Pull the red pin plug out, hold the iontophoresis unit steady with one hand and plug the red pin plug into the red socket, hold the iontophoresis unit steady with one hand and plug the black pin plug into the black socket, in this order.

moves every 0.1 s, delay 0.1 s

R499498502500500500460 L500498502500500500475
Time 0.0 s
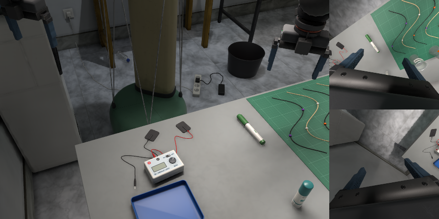C543 R409605432500600500594500466110e319507512 L589621418500600500594500466110e642557534

R501498500500498500460 L498497502500499500500
R503497499499494501460 L496496501501497501500
R508496496499487502460 L493494499502494502500
R513494492499480503460 L489493498502491503500
R518493489498473504460e524498481 L484490496503488504500
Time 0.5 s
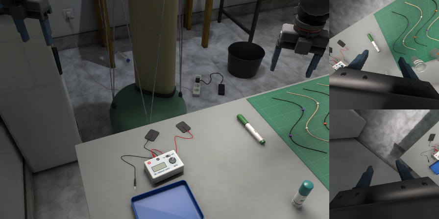C543 R411604430498600499598502479054e321507510 L587620417498600502596502472085e642557533

R520492488497469504474e525495481 L480489494505484505500
R521491488498468504500e526497481 L478487492505482506500
R521492488498468504500e527498481 L475486493505481507500
R522492487497468505500e527498482 L474485493505480507500
R521491487497467505500e525498484 L475485492506480507500
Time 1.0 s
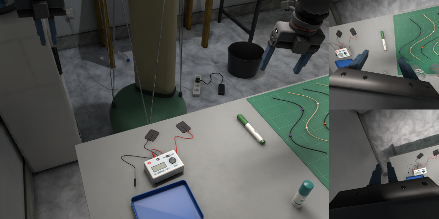C543 R423600422493599493593509536017e332503503 L576614413486599508599514504085e636565526

R521490487498468504500e526498484 L476486492506481506500
R522491487498467504500e527498484 L475486492506481506500
R522492488497468504500 L475487492505481507500
R523491487497468504500 L475485490505480507500e481514482
R522491487497468505500 L475485491505480507500e488502482
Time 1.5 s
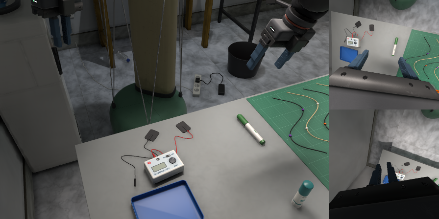C543 R435597415492598483555518581017e342500497 L563608407470595511589523540085e627575519

R522491487498468505500 L476485491505481506500e489501483
R522491488498468504500 L475485491505481507500e484510484
R523491487497468504500 L475486491506481507500
R522491487497468504500 L476485490506481507500
R523491488498467504500e522503490 L475485490505480506500
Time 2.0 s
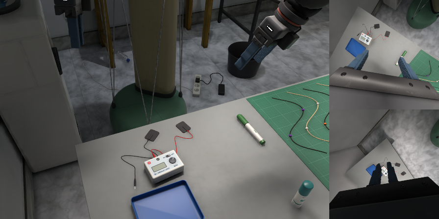C543 R448593407496597475498524597017e351498492 L550601401456589508565526571085e622578513

R522491488498468504500 L475486490505480506500
R523491488497468504500 L475485490505480507500
R523492489497468504500 L476485490505481507500
R523491488497467504500e522508491 L476485490505481507500
R524491488497467505500e525509490 L475485489505480507500
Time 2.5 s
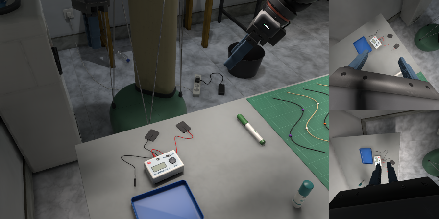C543 R460589400504596472442525578017e359498489 L537594395445583498532523592085e614585509

R523491488497467505500e525511490 L476485489506480506500
R524491488498467504500e526513490 L477485489506480506500
R523491489498468504500e525515491 L476485489505480507500
R523491490498468504500e526517491 L476486489505481507500
R523491489497467504500e528516491 L476485489505481507500e471517488
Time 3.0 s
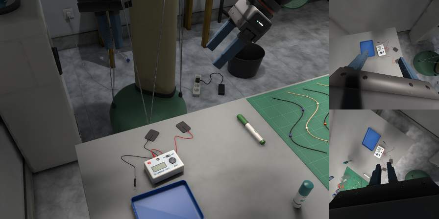C543 R473585393513596474407521530017e368500486 L525587388438577485494515599085e605592505

R523491489497467504500e530516491 L477486489505481506500e467520488
R523492489497468504500e533517491 L478487490505481506500e469517488
R521492490497469504500e534516491 L481487491504483506500
R520492491498471504500 L484488492504486505500
R516493494498477503500 L488491495503490503500
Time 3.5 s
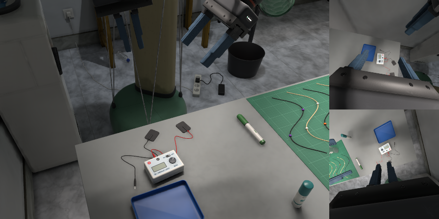C543 R485582386520596479405513472017e380504482 L514581381437572471461503592085e593600501

R510494496498485502500 L492493497501493502500
R505496499499492501500 L495496500
L498497502500499500500
L499498502
hold
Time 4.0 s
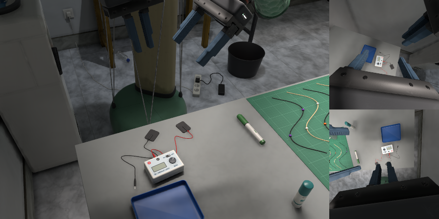C543 R489580384521596482412510453017e386507481 L511579380438571467453500588085e589601500

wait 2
R499498502 L500497502
R499497503 L499496503
L499496503
R499497503
hold
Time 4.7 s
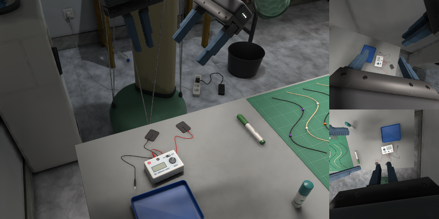C543 R489580384521596482412510454017e385506481 L511579380438571467453500589085e590601499

hold
hold
Le508488497
Le523476496
Le529471495
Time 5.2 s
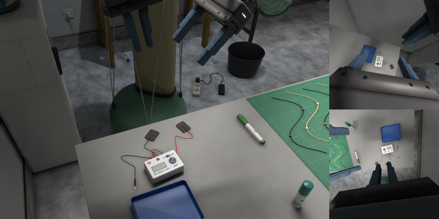C543 R489580384521596482412510454017e385506481 L511579380438571467454500589085e592599500

Le527471495
Le525468494
Le524467494
Le520469493
L499497502e518469493
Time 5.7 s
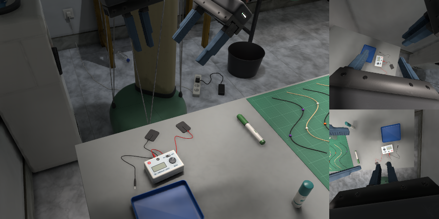C543 R489580385521596482412510454017e385506481 L511579380438571467453500588085e609582499

Le515470493
R499498502 Le513472493
Le511472492
Le508474492
Le506476492
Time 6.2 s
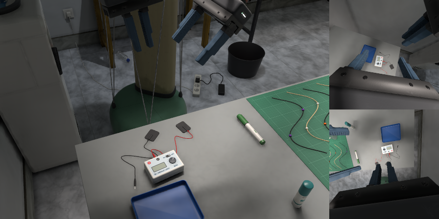C543 R489580385521596482412510454017e385506481 L511579380438571467453500588085e620564498

Le504478492
Le503479492
hold
L500498502
hold
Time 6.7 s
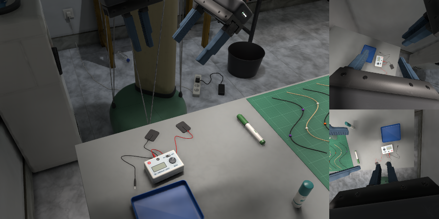C543 R489580385521596482412510454017e385506481 L511579380438571467453500588085e625550496

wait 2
R499500502 L499500501
R499504502e513514498 L499504502e494511495
R499508502e513519498 L499508502e494516495
R499512502e513523498 L500512501e494522495
R499515501e513525498 L500515501e493525495
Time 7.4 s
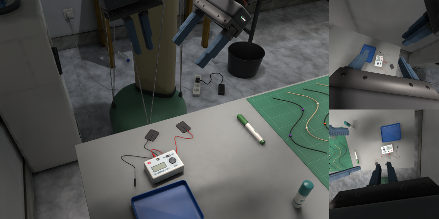C543 R489583385521596482412510454017e385509481 L511582380438571467454500589085e625552496

R499520501e513529498 L500519502e494527496
R500523502e512532498 L499522502e493529496
R499522502e512531498 L499521502e493528495
R499519502e512529498 L499519501e494527495
R499520502e512530498 L499520502e494529495
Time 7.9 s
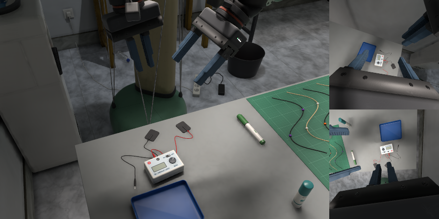C543 R489594385521596482412510454017e385519481 L511593380438571467454500589085e625562497

R499521502e512532498 L499521502e493530495
R499520502e512531498 L500520501e493529496
R499517502e512528498 L500517501e494526495
R500518502e512528498 L499518502e494527495
R500521502e512531498 L499520502e494530496
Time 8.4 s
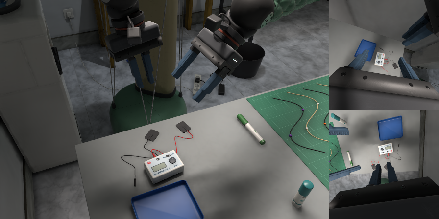C543 R489605385521596482412510454017e385531481 L511604380438571467454500589085e625574497

R500520502e512531498 L500520502e494529496
R499517501e512529498 L500518501e494527496
R499518501e511528498 L499517501e494527495
R499519502e511529498 L499519501e494528495
R499521502e511531498 L500520502e494529496
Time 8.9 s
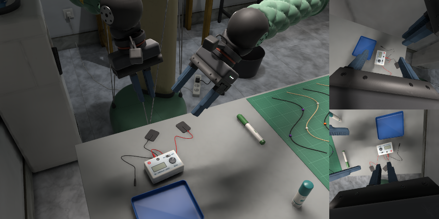C543 R489617385521596482412510454017e385542481 L511616380438571467454500589085e625585496

R499520502e511530498 L500520502e494529496
R499520501e512530498 L499520501e494529496
R500518501e511529498 L499518501e494528496
R500518502e511529498 L499518502e494527496
R499518502e511528498 L500518502e495526496
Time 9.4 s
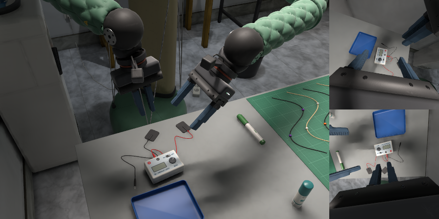C543 R489628385521596482412510454017e386554481 L511627380438571467454500589085e625597496

R499520502e511530498 L500520501e494528496
R499519501e511529498 L500518501e494527496
R499517501e511526498 L499516501e494525496
R499515502e511525498 L499515501e495524496
R500517502e510527498 L499517502e495526496
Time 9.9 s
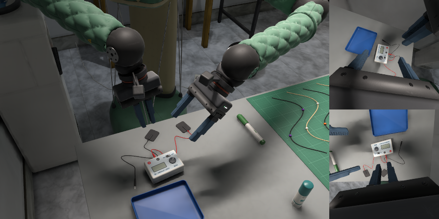C543 R489639384521596482412510454017e386565481 L511638380438571467454500589085e625608496

R500520502e511530498 L500520502e495528496
R500521501e511531498 L500521501e494529496
R499518501e510529498 L500518501e494527496
R499519502e510529498 L499519502e495527496
R499519502e510529498 L499519502e495528496
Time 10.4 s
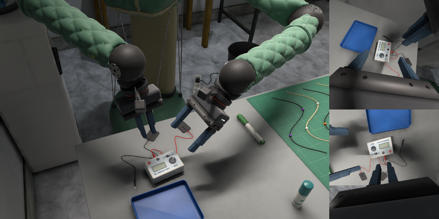C543 R489650385521596482412510454017e386575481 L511649380438571467454500589085e625619496

R500516502e510528498 L499516501e495528496
R499513501e510525498 L500513501e495526496
R499510501e510521498 L500510501e495520496
R499506501 L500506501e494515496
Le495510497
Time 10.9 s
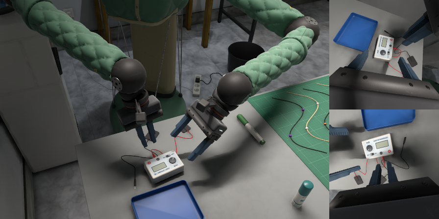C543 R489659385521596482412510454017e386585481 L511658380438571467454500589085e625629496

hold
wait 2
L499499501
hold
R501504502 L497504501
R503510502 L495511501
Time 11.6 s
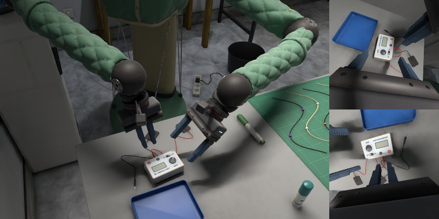C543 R489660385521596482412510454017e386586481 L511659380438571467454500589085e625630496

R505516501 L493516500
R505518500 L493518498
R504516499 L492517497
R503512499 L492514498
R502511500e516512498 L492512499
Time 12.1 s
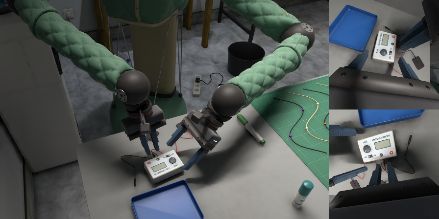C543 R491668384521596482412510454017e389592481 L508668379438571468454500589085e622635495

R502510500 L493510498
R501505499 L495506499
R500502501 L498501500
hold
hold
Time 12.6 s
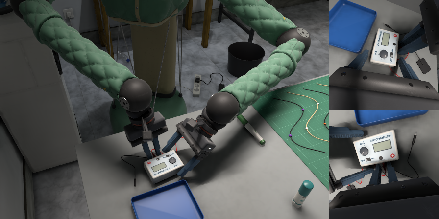C543 R492673383521596482412511454017e391594480 L505673377438571468454500589085e620638494

R499498501499500500483 L499498501500500501460
L499498501500500501460
L500498501499500500460
L500498501499500500460
L500498502500500500490
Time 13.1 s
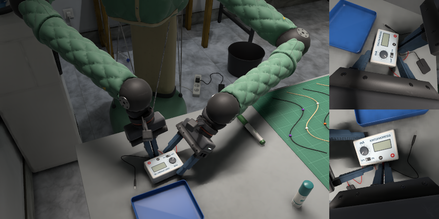C543 R492673383521596481412510454005e391594480 L505673377437570467454500589064e620638494

L499498502500500500490
L499498501500500500490
hold
hold
hold
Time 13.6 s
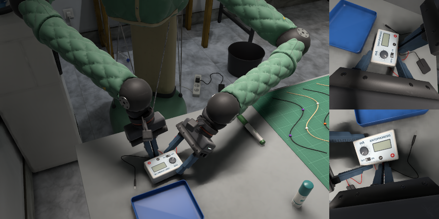C543 R492673383521596481412510454005e391594480 L505673377437570467454500589064e620638494

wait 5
R499498504
R497498506
R496498508
R495498509
R494498509
R492498507
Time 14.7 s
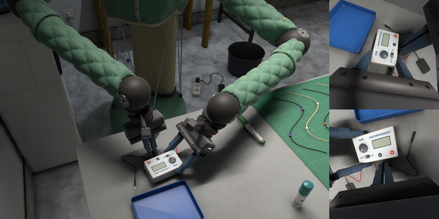C543 R491673386521596481412510454005e388593481 L505673377437570468454499589064e620638494

R490499502
R487499496
R487498494
R488498494
R493498498
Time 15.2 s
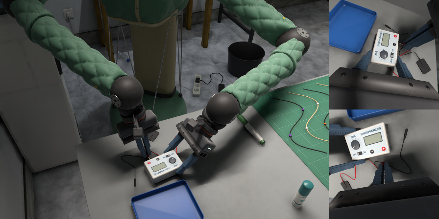C543 R486673385521596482412510454005e384594481 L505673377437570467454499589064e620638494

hold
hold
hold
R499498501
hold
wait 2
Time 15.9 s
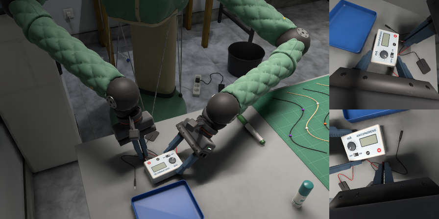C543 R484673384521596481412510454005e383594482 L505673377437570467454499589064e620638494

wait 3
R500497500
R500497499
R501498499
R501498499
R501498499
R500498499
